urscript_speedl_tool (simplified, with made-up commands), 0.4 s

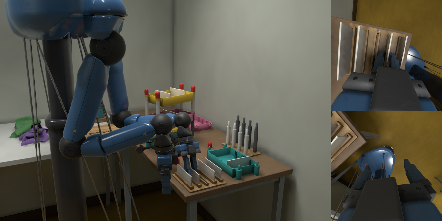R 0 539 964, 7 100 0, -1 0 -100, 94. L 107 589 1146, 17 91 -37, -91 0 -41, 20. Base. Camera 636, 0 27 96, 100 1 0

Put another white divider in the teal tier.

right: speedl(in_tool([0.000, 0.000, 0.000, 0.00, 0.00, 0.00]), a=5)
right: rq_move(0)
left: speedl(in_tool([-0.001, 0.000, 0.001, 0.00, 0.00, 0.00]), a=5)
left: rq_move(255)
set_base([0.000, 0.000, 0.000])
